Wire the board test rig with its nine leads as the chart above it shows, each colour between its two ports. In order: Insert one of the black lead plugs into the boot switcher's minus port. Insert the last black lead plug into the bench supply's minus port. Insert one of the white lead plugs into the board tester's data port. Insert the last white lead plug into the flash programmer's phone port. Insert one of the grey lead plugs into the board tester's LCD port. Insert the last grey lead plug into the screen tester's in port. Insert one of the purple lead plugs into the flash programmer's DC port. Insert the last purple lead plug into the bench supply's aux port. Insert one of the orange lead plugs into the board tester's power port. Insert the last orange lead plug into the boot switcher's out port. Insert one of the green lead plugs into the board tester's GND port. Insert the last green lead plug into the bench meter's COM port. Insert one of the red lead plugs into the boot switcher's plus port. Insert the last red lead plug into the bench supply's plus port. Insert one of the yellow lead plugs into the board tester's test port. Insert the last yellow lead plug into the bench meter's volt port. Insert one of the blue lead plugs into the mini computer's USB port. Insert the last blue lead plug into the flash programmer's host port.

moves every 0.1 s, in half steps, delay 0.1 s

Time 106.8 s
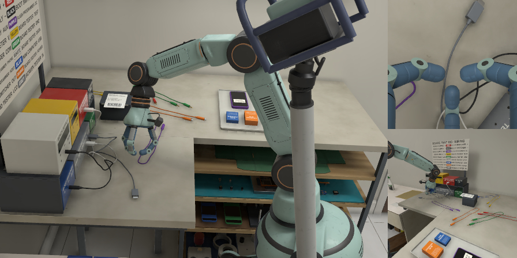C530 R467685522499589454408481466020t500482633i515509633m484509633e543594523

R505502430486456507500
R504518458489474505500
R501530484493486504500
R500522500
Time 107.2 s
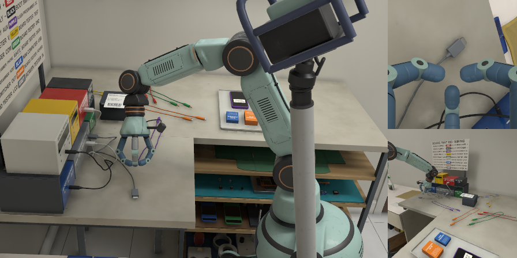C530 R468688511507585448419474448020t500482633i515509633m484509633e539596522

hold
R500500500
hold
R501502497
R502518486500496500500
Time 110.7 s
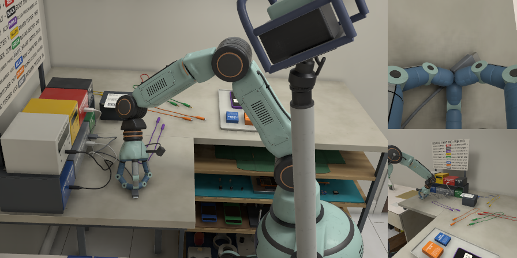C530 R469703504509585448423474442004t500493632i510506630m492507632e533600521

R502506495
R500498496
R501488497
R502478499t500505497i497498498m506494495
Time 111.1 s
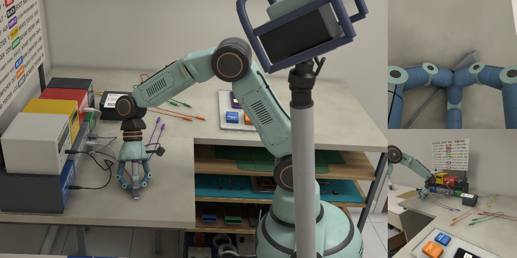C530 R469702504510585448423474442002t500493632i508505630m493507633e533600521

R500468500m506493495
R500464500t500504498i498499499m505494496
R500464500
R500466500
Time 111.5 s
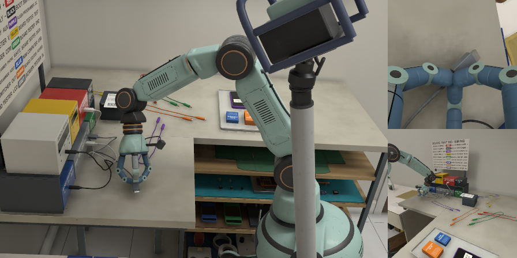C530 R469694504510585448422474442001t500493632i507504630m493507633e536598520

R500480500t500505497m505494495
hold
hold
R500500500
R501496502
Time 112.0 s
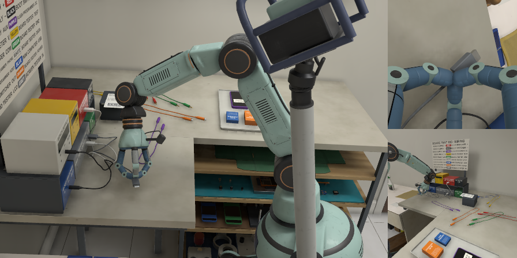C530 R469692504510585448422474442001t500493633i507505630m493507633e537597520

R500478504502504499500
R500460513504510498500
R502466544507520496500
R504480576513532494500
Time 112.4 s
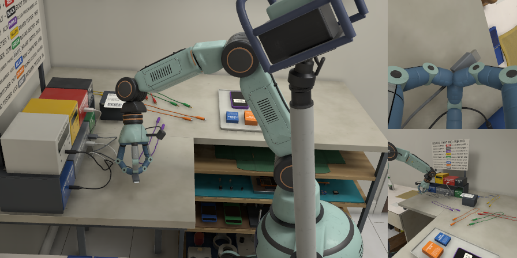C530 R469686507508586449419476446001t500493633i507505630m493507633e541595520

R504488592514542493500
R503490595515548495500i497498498m506493495
R503492595513550496500t500506496i496497497m507493493
R503494595513554496500t500507495i494496496m508492492
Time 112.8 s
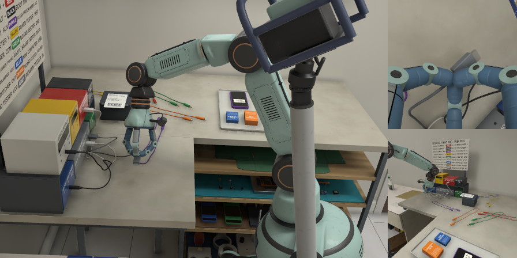C530 R469683527497591458405484474001t500493633i507504630m493507633e546593523

R497496593513558498500t500508494i493496495m510491491
R493498593509560500500t500509494i492495494m511490490
R487502594506562504500t500510493i491495493m512490489
R479508591504562504500
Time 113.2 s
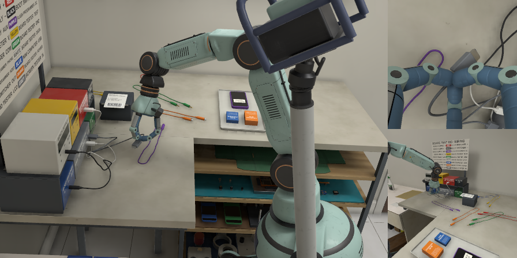C530 R468683548481593469402486517001t500493632i507504630m493507633e549592526

R469514585503560505500
R459518583500560509500
R451522581499558512500
R449526577497554513500
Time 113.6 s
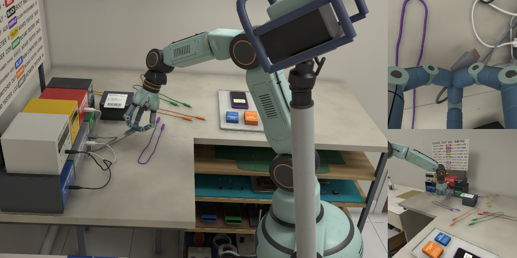C530 R460686568465592482421482558000t500493632i507504630m493508633e545595531

R445528572494550514500
R442528567494546514500
R437530549494540514500
R436532528495530512500
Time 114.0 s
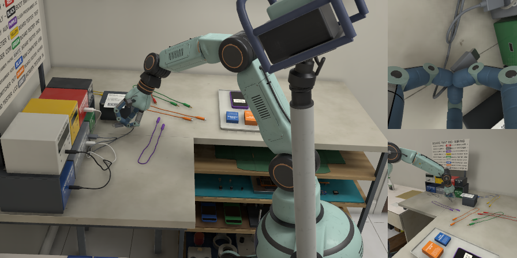C530 R448692584452588493449479584000t500493632i507504630m493508633e538602538

R445528512497518508500
R458520501
R478510496
R492504497501500502500t500507495i495496496m508491492
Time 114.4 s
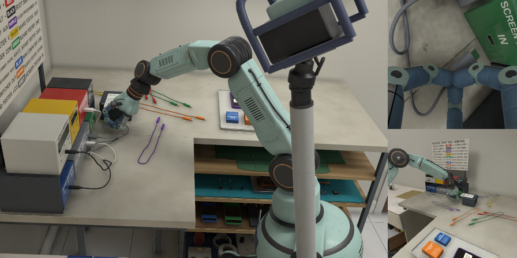C530 R437697586448585497460479589000t500494632i507504630m493508633e533607540

hold
hold
R490500498502510504500
R481498498502518508500
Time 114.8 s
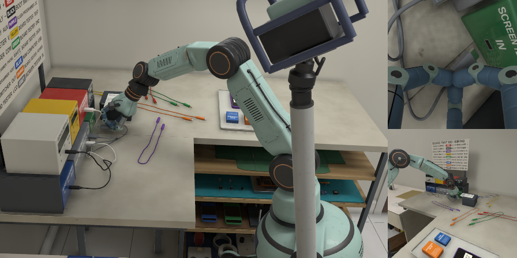C530 R437697586447585498461478590000t500493632i507504630m493508633e532606540

R486498498501512506500
hold
R500500500
hold
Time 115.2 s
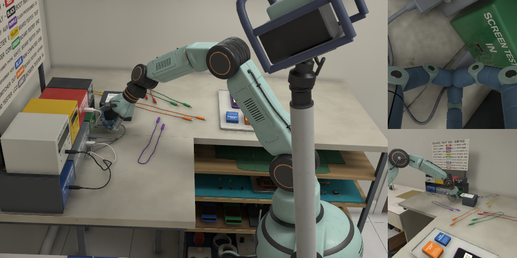C530 R434697586444583502469477592000t500493632i507504630m494507633e532606539

R500500500501500502500
R499500498504500507500
R502500499506500513500
R504498498507500514500
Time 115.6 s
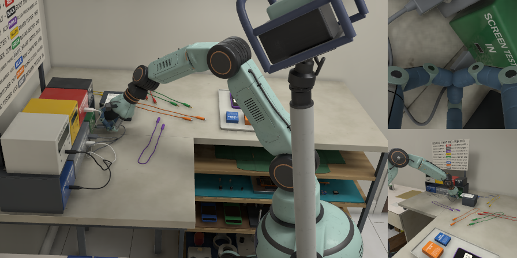C530 R434697586440580504470473591000t500493632i507504630m494507633e533605538

R503498501507500514500
hold
R500502500
hold
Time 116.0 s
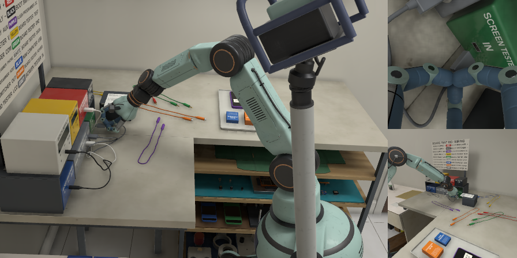C530 R434697586435576507472468590000t500493632i507504630m494507633e535604538

hold
R495498498503498505500i494496496m509491492
R490498498505498506500t500508495i493496495
R491500500m509491491
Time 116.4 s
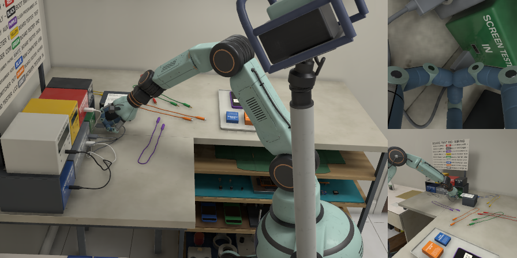C530 R433696586433574507472466590000t500493633i507504631m494507633e535604537

R494502501501500502500
R496504502
R497504504
R495502503
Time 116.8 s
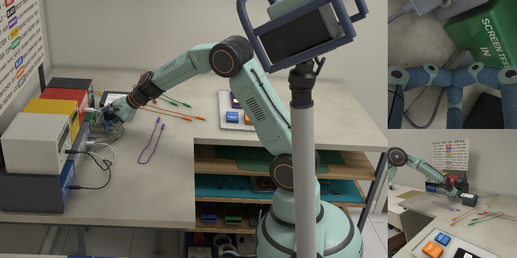C530 R432697586433573508472465589000t500494633i507504631m494507633e534604538

R494500501t500509494i492495494m511490490
R492500497t500510492i490494492m512489488
R492498497t500511492i489493491m514489487
hold
